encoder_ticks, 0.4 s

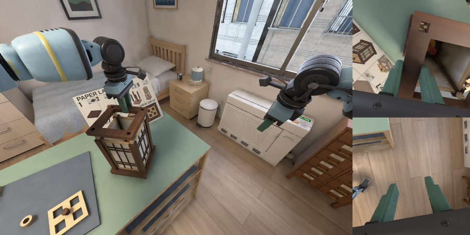R joints 129 64 -105 114 -91 81 4, 477 -328 284, 25 -1 -97, 69 -70 19, 44. L joints 126 27 -109 75 110 -86 123, 571 186 294, 0 -1 -100, -98 18 0, 27. Torso joints 477. Base. Camera 148 -2 606, 75 -2 -66, -2 -100 0
3517,2772,848,3341,1018,2972,2096,44,3486,2360,813,2896,3298,1073,3450,27,477,0,0,2048

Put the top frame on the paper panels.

3517,2772,848,3341,1018,2972,2096,44,3480,2360,812,2898,3295,1077,3453,0,478,0,0,2048
